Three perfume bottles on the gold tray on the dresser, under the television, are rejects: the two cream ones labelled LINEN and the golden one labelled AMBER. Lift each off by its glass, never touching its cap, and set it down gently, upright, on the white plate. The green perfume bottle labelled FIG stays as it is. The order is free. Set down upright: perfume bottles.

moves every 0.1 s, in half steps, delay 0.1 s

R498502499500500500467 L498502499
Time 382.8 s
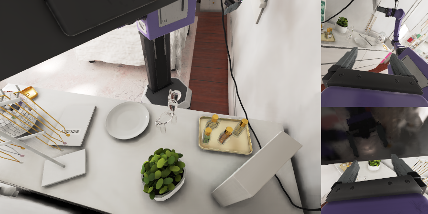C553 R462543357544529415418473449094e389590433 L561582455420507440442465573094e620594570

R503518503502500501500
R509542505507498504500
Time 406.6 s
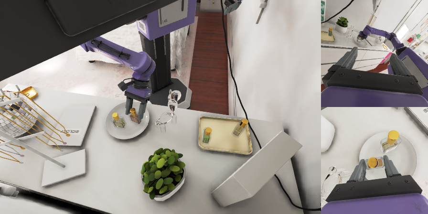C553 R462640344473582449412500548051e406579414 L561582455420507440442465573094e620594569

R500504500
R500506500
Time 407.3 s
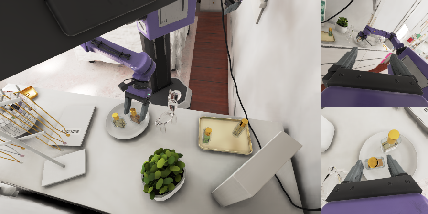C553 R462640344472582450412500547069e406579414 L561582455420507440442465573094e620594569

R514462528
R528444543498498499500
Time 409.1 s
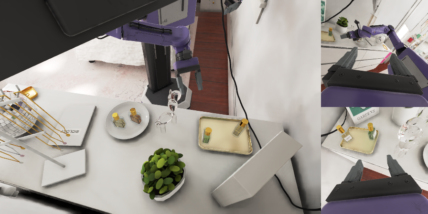C553 R526627362521568430404500471069e434569403 L561582455420507440442465573094e620594569

R610516422488448492500
R605516416486450491500
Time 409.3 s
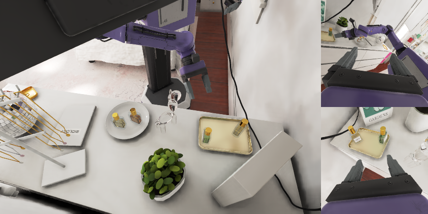C553 R535629357531566431409500459069e438571401 L561582455420507440442465573094e620594569

R599518415489454490500
R587520419489460490500
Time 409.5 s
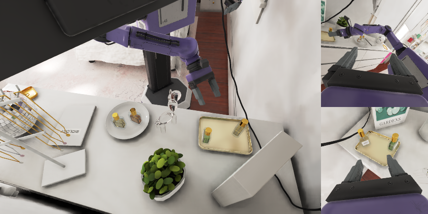C553 R544630351541563434415500447069e441574400 L561582455420507440442465573094e620594569

R574522429492466491500
R556522445494478494500
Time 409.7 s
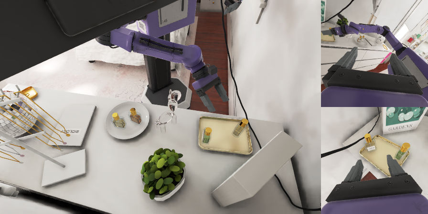C553 R552631344550560438422500437069e446577399 L561582455420507440442465573094e620594569

R538522460
R523516474497494497500
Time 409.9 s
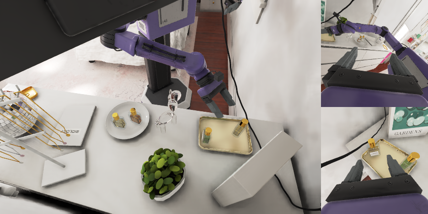C553 R557633339556559441427500431069e450579398 L561582455420507440442465573094e620594569

R512512483
hold
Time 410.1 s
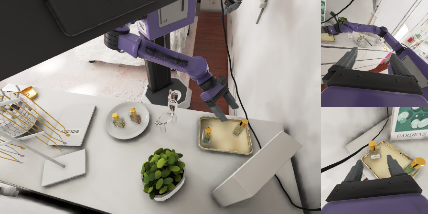C553 R560634337557558442428500430069e452581398 L561582455420507440442465573094e620594569

hold
R499502497
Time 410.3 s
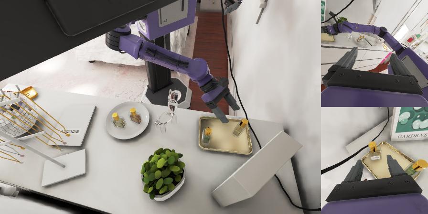C553 R560635336558557442429500430069e453582398 L561582455420507440442465573094e620594569

hold
hold
R511514487
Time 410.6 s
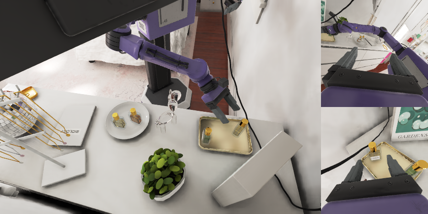C553 R560635336558557442429500430069e453582398 L561582455420507440442465573094e620594569

R524528472
R536540461
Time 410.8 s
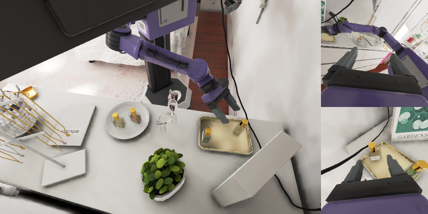C553 R561635335558557442429500430069e454582398 L561582455420507440442465573094e620594569

R541544459 L500502500
R538540462
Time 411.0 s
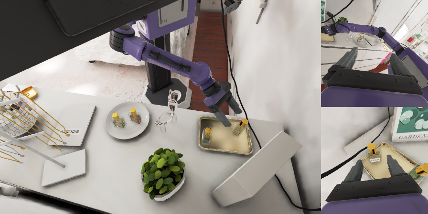C553 R563638333558557442429500430069e458584398 L561582455420507440442465573094e620594569

R531534468
R523526476
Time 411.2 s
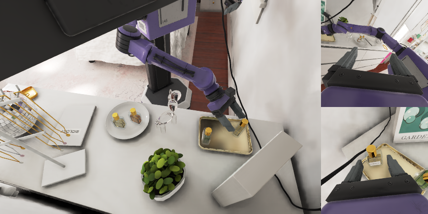C553 R567641329558557442429500430069e463587399 L561582455420507440442464573094e620594569

R516518482
R510512489
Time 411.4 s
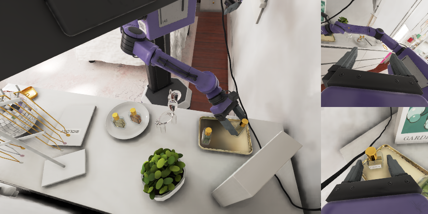C553 R569643327558557442429500430069e467589399 L561582455420507440442465573094e620594569

hold
hold
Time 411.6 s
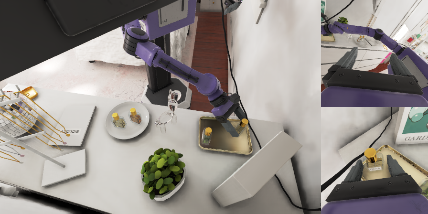C553 R570644326558557442429500430069e469590400 L561582455420507440442465573094e620594569

hold
hold
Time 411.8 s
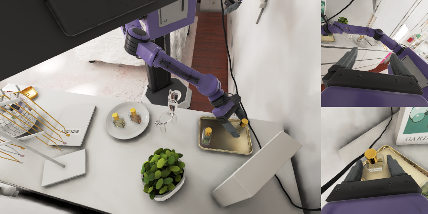C553 R570645326558557442429500430069e470590400 L561582455420507440442465573094e620594569

R498504499500500500474
hold
hold
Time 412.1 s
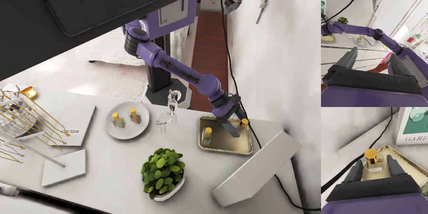C553 R570645326558557442429500430069e470590400 L561582455420507440442465573094e620594570

hold
hold
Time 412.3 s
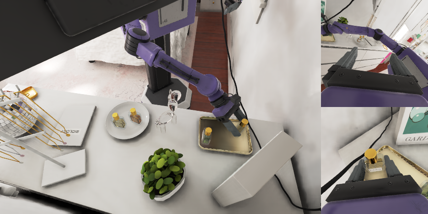C553 R570645325558557442429500430056e470590400 L561582456420507440442465573094e620594570

R500502500
R500500500
R497494501
R497486503
R494474504
